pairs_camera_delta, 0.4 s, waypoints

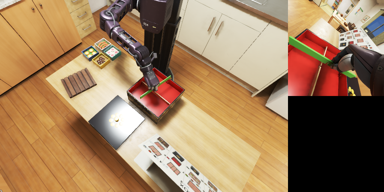R 54 -45 835, 4 53 85, 53 71 -46, 0, tips 13 31 105, 20 43 106, 5 45 105, -8 35 50, -18 35 45. Base. Camera 879, 2 -46 -89

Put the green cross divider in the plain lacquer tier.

position x=+1 y=+6 z=+5 rotation rx=+0.8 ry=+2.4 rz=+3.4 grip=-1 thumb thumb_x=+2 thumb_y=+8 thumb_z=-2 index index_x=-1 index_y=-1 index_z=-1 middle middle_x=+0 middle_y=-3 middle_z=-1 little little_x=+0 little_y=+0 little_z=+0 | base forward=+0 left=+0 turn_left=+0.0
